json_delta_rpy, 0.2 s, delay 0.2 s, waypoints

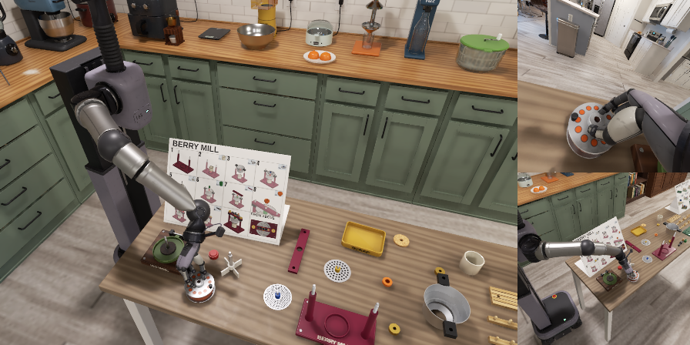R 611 -389 43, 43 -13 -90, -28 -96 1, 12, tips 14 22 104, 14 55 105, 5 38 53, -8 37 47. Base. Camera 1037 -806 921, -36 68 -64, 89 46 -1

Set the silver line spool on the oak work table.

{"arm": {"position": {"x": -0.4, "y": 0.0, "z": 0.2}, "rotation": {"roll": 0.7, "pitch": 0.0, "yaw": 0.6}, "grip": 0.24, "thumb": {"thumb_x": -0.2, "thumb_y": -5.9, "thumb_z": 0.1}, "index": {"index_x": -0.2, "index_y": 5.6, "index_z": 0.1}, "middle": {"middle_x": 0.0, "middle_y": 0.0, "middle_z": -0.1}, "ring": {"ring_x": 0.0, "ring_y": 0.1, "ring_z": 0.0}}, "base": {"forward": -0.4, "left": 0.3, "turn_left": 0.0}}
